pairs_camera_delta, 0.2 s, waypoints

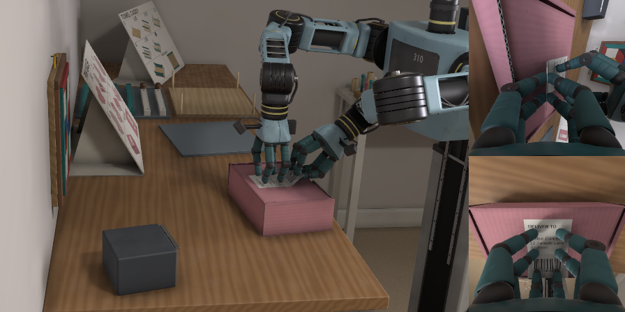R 80 39 1575, -5 94 34, -31 -34 89, 25, tips 18 -21 131, 19 21 131, -19 21 131, -19 -21 131. L 144 32 1595, -76 65 -3, -56 -68 -46, 0, tips 18 6 130, 19 -6 130, -19 -6 130, -19 5 131. Base. Camera 661, 6 -94 -34

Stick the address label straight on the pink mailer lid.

R: position x=+1 y=+11 z=+5 grip=+1 thumb thumb_x=+0 thumb_y=+0 thumb_z=+0 index index_x=+0 index_y=+0 index_z=+0 middle middle_x=+0 middle_y=+0 middle_z=+0 ring ring_x=+0 ring_y=+0 ring_z=+0 | L: position x=+0 y=+0 z=+0 thumb thumb_x=+0 thumb_y=-9 thumb_z=-4 index index_x=+0 index_y=+12 index_z=-6 middle middle_x=+0 middle_y=+13 middle_z=-6 ring ring_x=+0 ring_y=-15 ring_z=-8 | base forward=+0 left=+0 turn_left=+0.0
